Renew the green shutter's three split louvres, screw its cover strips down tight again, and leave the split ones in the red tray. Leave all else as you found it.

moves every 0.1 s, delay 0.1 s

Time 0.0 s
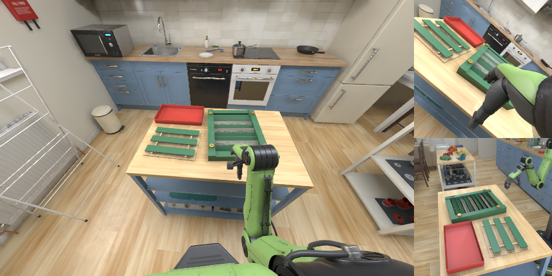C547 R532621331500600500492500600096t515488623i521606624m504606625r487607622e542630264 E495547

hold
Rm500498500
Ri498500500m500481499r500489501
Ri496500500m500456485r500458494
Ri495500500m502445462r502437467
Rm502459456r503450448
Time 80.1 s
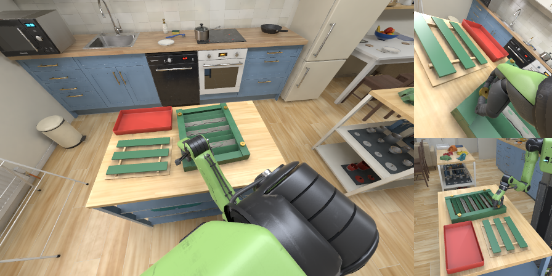C552 R475645341500600500445500583010t518530606i518564608m506544571r490541563e528631271 E465552

Rt495506498i505494498
Rt495507498i504493498
Rt495508498i503493498
Ri502493498
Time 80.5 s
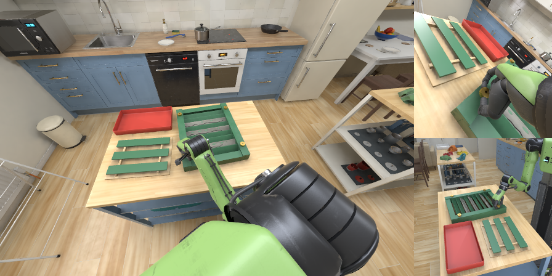C552 R475645341500600500445500583008t511531606i525562608m506544571r490541563e528632271 E465552

Rt498508498i501494498
Rt497501500i504500500
Rt496498500i504503500
Ri503504500
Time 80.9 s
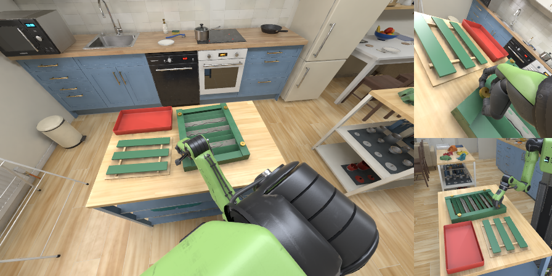C552 R475645341500600500445500583005t506532606i529560608m506544571r490541563e528632271 E465552

Rt502497500i499505500
Rt508496500i492506500
Rt513496500i488505500
Rt512497500i488503500
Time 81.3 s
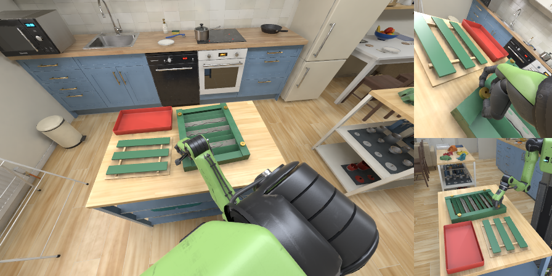C552 R475645341500600500445500583013t509528606i526567608m506544571r490541563e528631271 E465552

Rt508501500i494498500
Rt503504499i498494499
Rt501507498i501491498
Rt499507498
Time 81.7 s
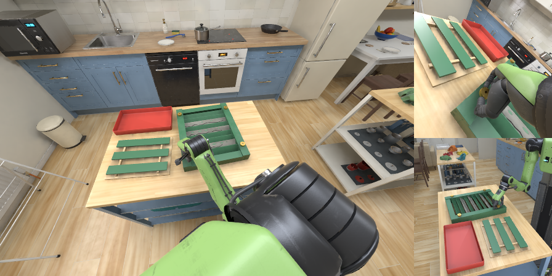C552 R475645341500600500445500583012t519528606i517565608m506544571r490541563e528631271 E465552

Rt498505499
Rt497505499i502495499
Rt496505498i503494498
Rt495506498i504494498
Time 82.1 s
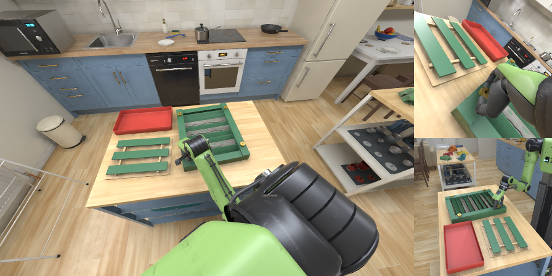C552 R475645341500600500445500583010t517530607i519564609m506544571r490541563e528631271 E465552

Rt495507498i505493498
Rt495508498i504493498
Rt496508498i503493498
Rt498508498i502494498
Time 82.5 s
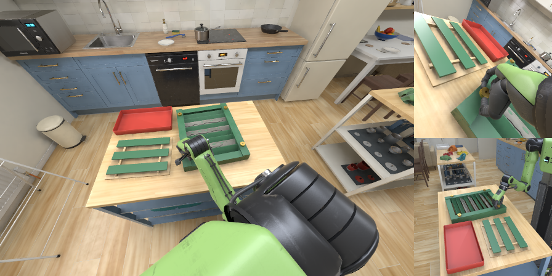C552 R475645341500600500445500583007t509531606i526561608m506544571r490541563e528632271 E465552

Rt497502500i503499500
Rt497499500i503502500
Rt497497500i503504500
Rt500497500i501505500
